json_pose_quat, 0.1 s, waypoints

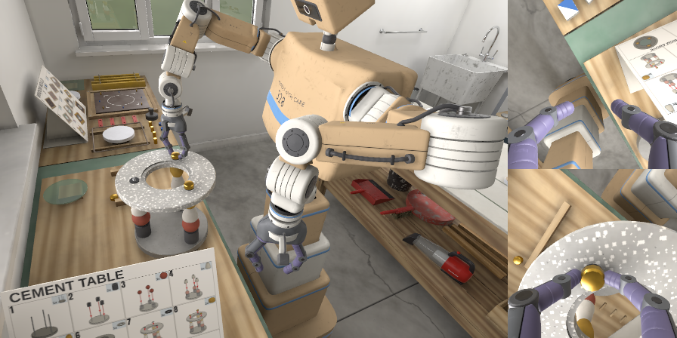R 416 -158 1064, 0 -1 -100, -58 82 0, 22, tips 0 -20 145, 0 19 146. L 332 380 1102, 0 -1 -100, 90 -43 1, 42, tips 0 29 146, 0 -29 146. Base. Camera 572 700 1634, -38 -72 -59, -91 41 8
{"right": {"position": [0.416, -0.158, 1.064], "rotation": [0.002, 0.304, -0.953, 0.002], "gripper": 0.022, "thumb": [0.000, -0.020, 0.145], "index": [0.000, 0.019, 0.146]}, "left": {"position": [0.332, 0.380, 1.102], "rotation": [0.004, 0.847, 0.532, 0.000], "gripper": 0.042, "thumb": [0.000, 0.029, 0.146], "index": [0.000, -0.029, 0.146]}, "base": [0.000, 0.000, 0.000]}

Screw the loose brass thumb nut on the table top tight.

{"right": {"position": [0.417, -0.157, 1.065], "rotation": [0.000, 0.194, -0.981, 0.002], "gripper": 0.008, "thumb": [0.000, 0.005, 0.133], "index": [0.000, -0.018, 0.125]}, "left": {"position": [0.332, 0.379, 1.102], "rotation": [0.003, 0.847, 0.532, -0.004], "thumb": [0.000, 0.030, 0.146]}}
